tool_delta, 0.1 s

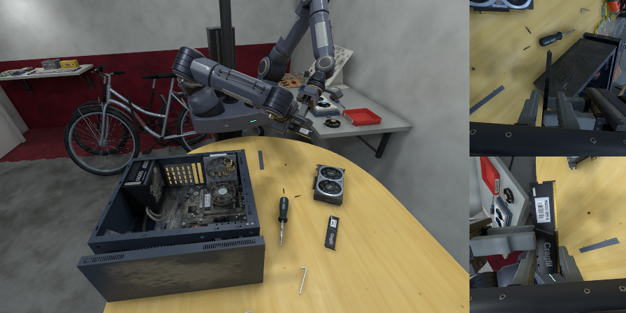R 182 392 745, 32 67 67, -47 72 -51, 32. L 221 384 746, -47 72 -51, -32 -68 -66, 25. Base. Camera 633, -3 58 81, 100 5 0

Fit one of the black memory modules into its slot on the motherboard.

R499498500500500500468 L499499498500500500500 B554497491
